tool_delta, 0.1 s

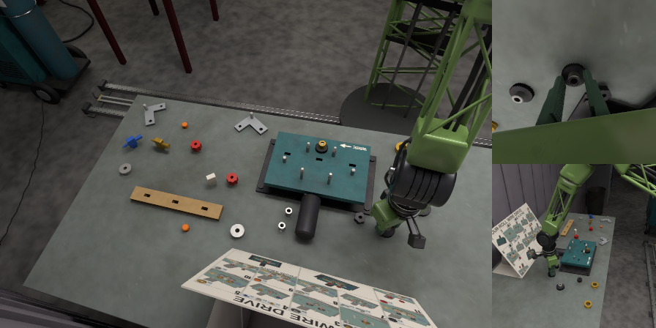R 264 784 298, 0 100 0, -93 0 -36, 32. Base. Camera 1648, -8 84 54, 100 10 0

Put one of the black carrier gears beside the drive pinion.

R500500503500500500500 B500500500
